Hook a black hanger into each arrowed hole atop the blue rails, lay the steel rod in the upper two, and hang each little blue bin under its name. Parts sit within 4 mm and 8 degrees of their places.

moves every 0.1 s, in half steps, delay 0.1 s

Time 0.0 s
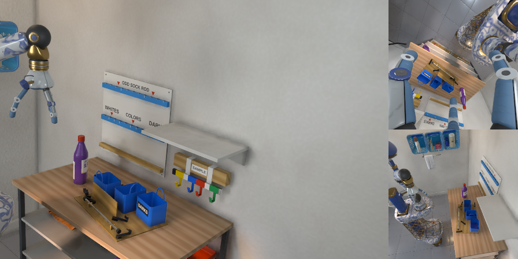C517 R375595559499600500420499560142t500418647i571541647m429541647e305573561

hold
B503502500
B510508499
B520516498
B529523496
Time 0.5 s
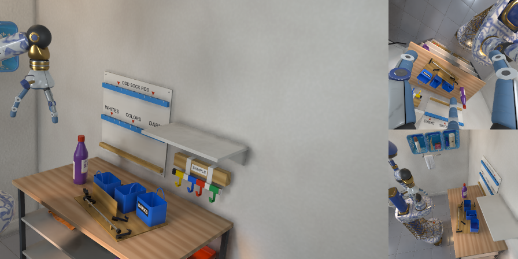C517 R375595561499600500420499560142t500418647i571541647m429541647e305573563

B537528496
B542532495
B544534495
B543534495
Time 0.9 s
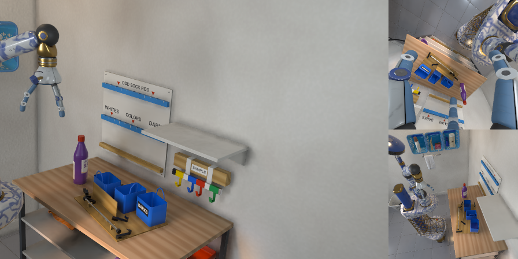C517 R375595581499600500421499561142t500418647i571541647m429541647e305573582

B541532496
B535527496
B528521497
B519515498
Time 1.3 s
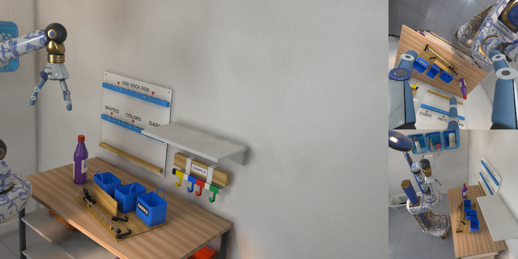C517 R375595602499600500421499562142t500418647i571541647m429541647e305573604

B509507499
hold
hold
hold
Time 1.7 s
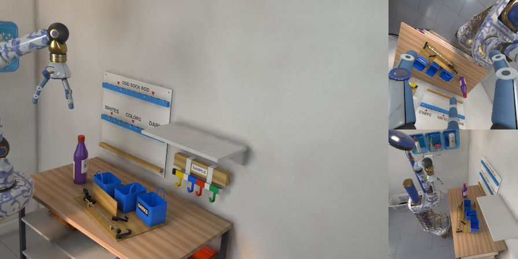C517 R375595605499600500422499562142t500418647i571541647m429541647e305573611

hold
hold
hold
R507518510500504500500t500504500i496498500m504498500
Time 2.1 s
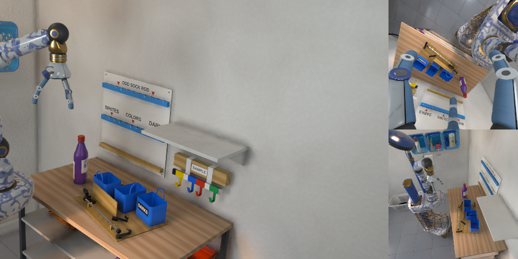C517 R375595605499600500422499562142t500418647i571541647m429541647e305573610

R516538523499508501500t500510500i492495500m508495500
R527560538499512501500t500512500i490494500m510494500
R535578549499516501500t500510500i491495500m509495500
R539590556497520503500t500507500i491495500m509495500
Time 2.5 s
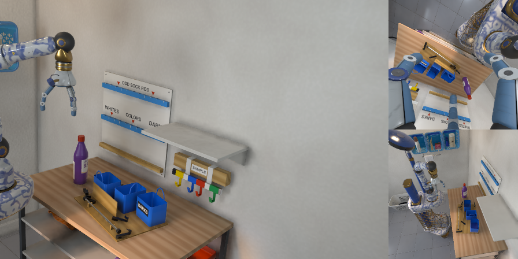C517 R379605611498600499426499567125t500429647i561535647m439535647e304573611

R541598561497522503500t500505500i491495500m509495500
R543600563497522500500t500505500i491495500m509495500
R545600562497522500500t500506500i491495500m509495500
R545600562497520500500t500507500i491495500m509495500
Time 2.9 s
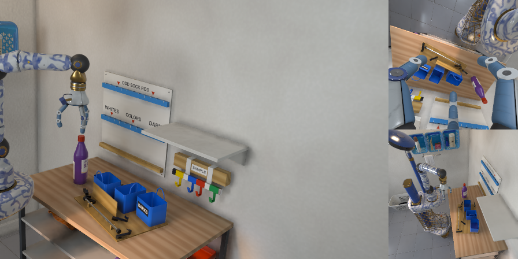C517 R388626624495600497438499578104t500437647i551529647m449529647e309573618

R543602563497520500500t500508500i491495500m509495500
R542600562497522500500t500508500i496498500m504498500
R544600561497522500500t500508500i496498500m504498500
R545600562497522500500t500508500
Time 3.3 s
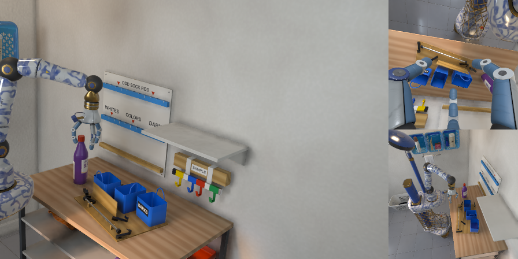C517 R397648637493600495451501587085t500447647i542525647m458525647e319575633

R543602563497522500500t500503499i489493498m511493498
R542602562497522500500i499499500m501499500e559546579
R544600561497520500500t500501500e559552577
R544596561497520500500e557556570
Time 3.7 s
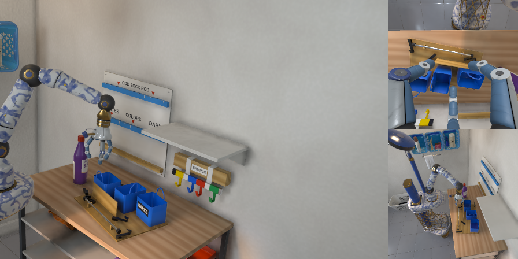C517 R406670650490599493466503594073t500451646i537521646m463521646e332583650

R539592556497520500500
R534580548497516500500t500501500
R529564539499512499500
R519542529500510497500
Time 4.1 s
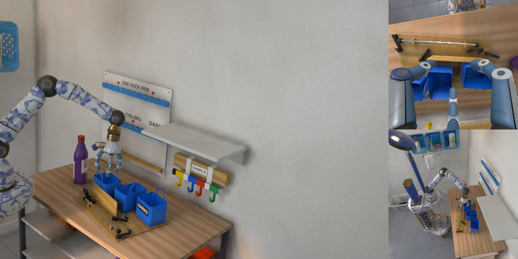C517 R414689660488599491479506598077t500453647i540523647m460523647e344595663

R512526519500506497500
R505512509
hold
R500500500500500500500
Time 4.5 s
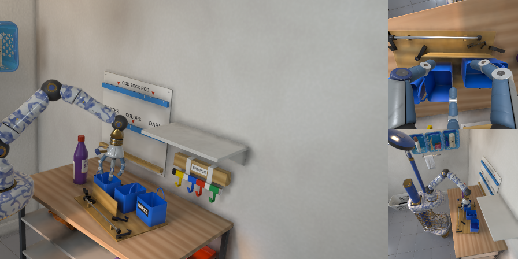C517 R416694664489599491482507598077t500453647i540523647m460523647e348600666

hold
hold
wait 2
R486486497503488500500t500506500i495497500m505497500
R468476498507474499500t500511500i490494500m510494500
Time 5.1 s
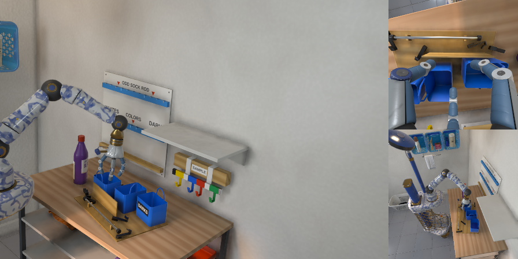C517 R416694664489599491481506598076t500453647i540523647m460523647e348600666

R442474508509458497500t500512500i489494500m511494500
R421482525511444497500t500512500i489494500m511494500
R410504547511436497500t500512500i488493500m512493500e431452474
R405526562511434495500t500512500i490494500m510494500e438466484
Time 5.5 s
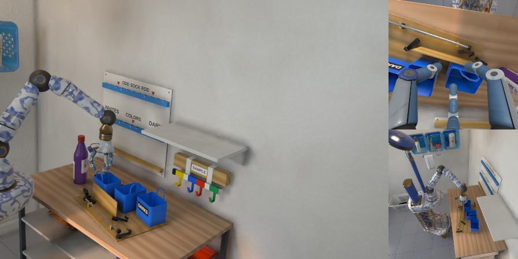C517 R402690667493600496449500586048t500468647i528516647m472516647e337589660

R407542577510434493500t500508498i489494496m511494496
R411550578510434493500t500502500i497499499m503499499
R421556580509436495500t500503499i495497498m505497498
R430562580509440492500t500511496i487492494m513492494
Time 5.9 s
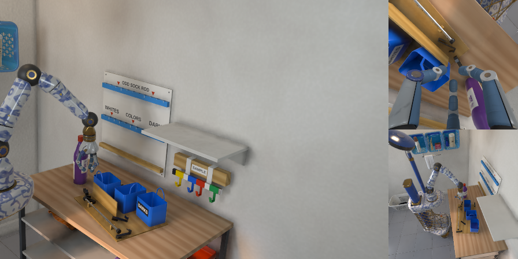C517 R383699684499600502414498551027t500477646i518511645m482511645e327584658

R451574576509444492500t500501500i499499500m501499500
R473580567507448493500i505503503m495503503
R492578549506464495500
R501570530504482496500t500498501i505503502m495503502e531540539
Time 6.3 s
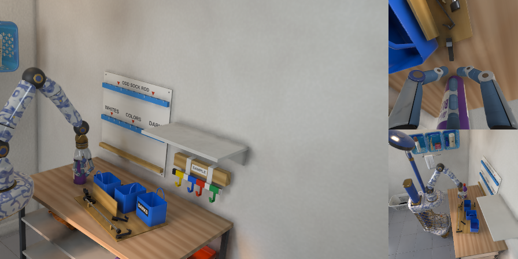C517 R374715699503600507401502513022t500479646i516509646m484509646e328588665

R504554513501494499500
R504536504
R503516500
hold
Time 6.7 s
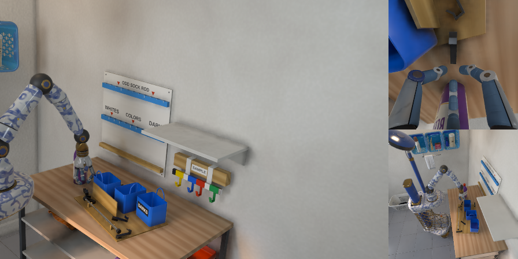C517 R375726702503600507400503508028t500478646i519511647m481511647e333595672

R500500500
hold
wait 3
R501514499
R503530500
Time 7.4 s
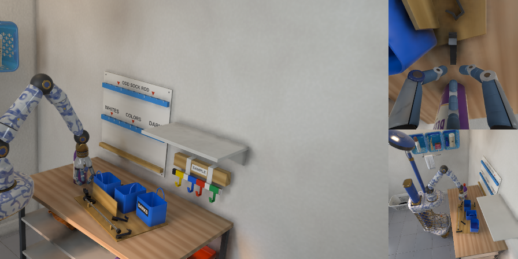C517 R375726702504600508400503508028t500478646i519511647m481511647e334596672

R504536502
R503534500e530520502
R500528500e527516499
R501522501e517514503
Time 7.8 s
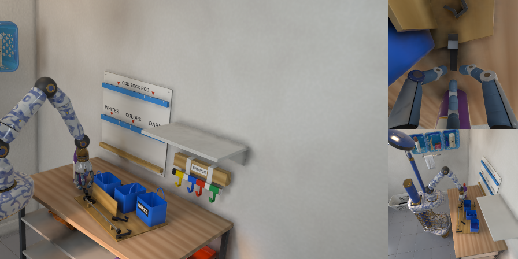C517 R375733702503600507400503508028t500478646i519511647m481511647e339600673

R500512500e508508503
Re503502500
hold
hold
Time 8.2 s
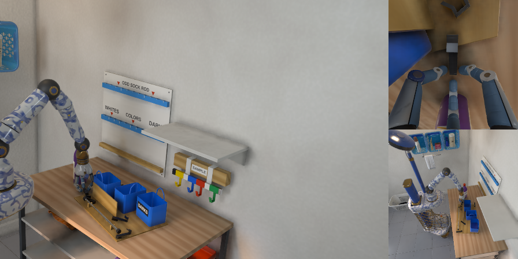C517 R375736702503600507400503508027t500478646i518511646m481511647e341601674

Rt500506500i496497500m505497500
hold
Ri496498501m505497500
Ri498499501
Rt500502501
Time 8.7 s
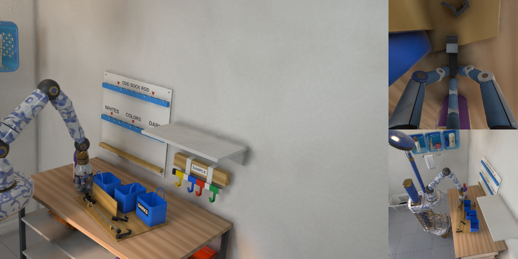C517 R375736702503600507400503508018t500483646i515509646m485509647e341602674

R501502501t500503500i499499500
Rt500504500
Rt500504499
Rt500503498
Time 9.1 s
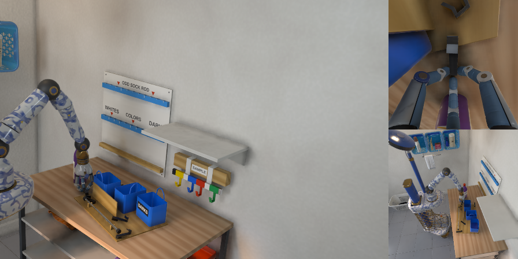C517 R375735702503600507400503508016t500485647i514509647m486508647e341601674

Rt500502497
Rt500501497
Rt500500497
Rt500500499
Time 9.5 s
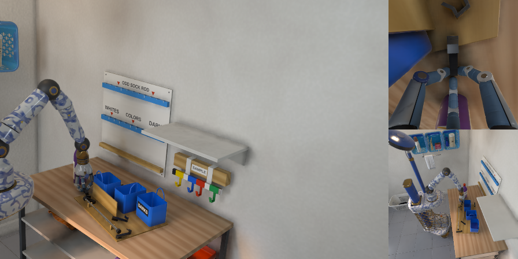C517 R375735702503600507400503508015t500485646i515509647m487508647e341602674

Rt500500501
Rt500501502
Rt500504501
Rt500505501
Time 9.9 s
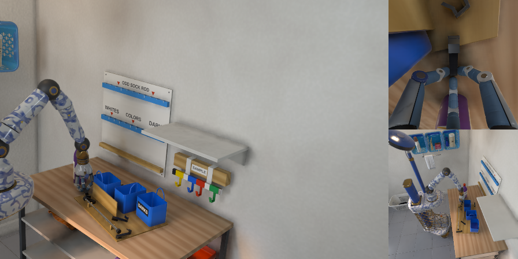C517 R375736702503600507400503508016t500484646i515509647m487508647e341602674

hold
Rt500503500
Rt500501498
Rt500499497
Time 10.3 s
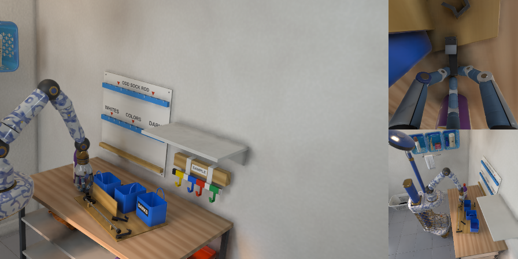C517 R375735702503600507400503508015t500486648i515509647m487508647e341602674

Rt500497498
Rt500497498
hold
hold
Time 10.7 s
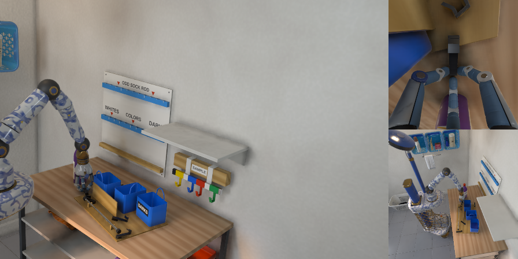C517 R375736702503600507400503508017t500483646i514508647m487508647e341602674

Rt500502501
Rt500505501
Rt500505501
Rt500505501
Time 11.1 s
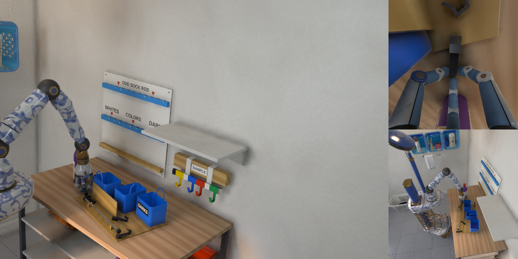C517 R375736702503600507400503508016t500483646i514508646m487508647e341602674

Rt500505500
hold
Rt500504498
R497498500t500502497
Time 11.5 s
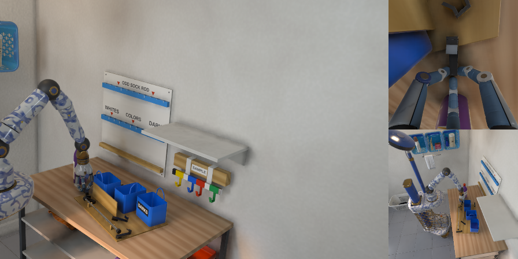C517 R375736702504600507400503508015t500486648i514509646m487508647e341602674

R494484500t500498498
R484466498t500497498
R459452495500498500500t500496498i498498500
R434442497e431452482
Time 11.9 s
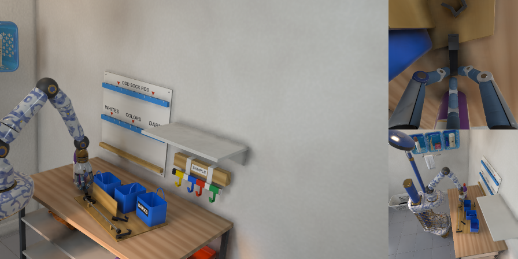C517 R374732702504600508400503508017t500484646i515509647m487508647e339599672

R416432505499500499500t500500501i497498500
R408422516500504497500t500502502
R410418533504510496500t500503502
R418416547510516493500t500505501
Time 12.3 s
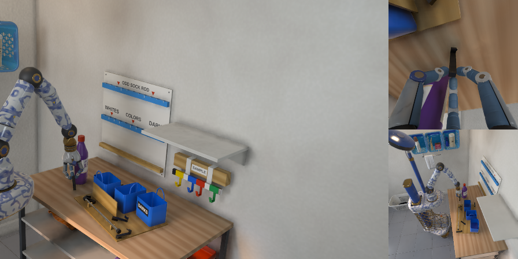C517 R358718703505600508400505509016t500482646i513508648m487508647e321587667

R429418562517522489500t500506501i498498500
R440420570523526487500t500507499i497498500
R455430575527528485500t500506498
R470440573532528487500t500503497
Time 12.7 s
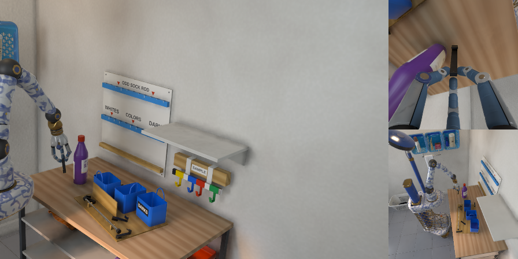C517 R343700716516597518404511525015t500486648i514509649m487508647e303580657

R484450567534528487500t500497498
R494454566536528488500e435508501
R506452577543530487500e426518515
R520446588550532486500t500501500
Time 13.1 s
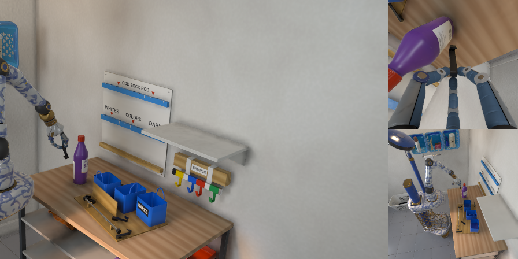C517 R339688731531588536413512547015t500484647i512509649m487508647e291580654

R536446593554532485500t500503500i497498499
R550446596556530486500t500505500i497498500
R561450597555526489500t500506500
R571452593553522492500t500506499
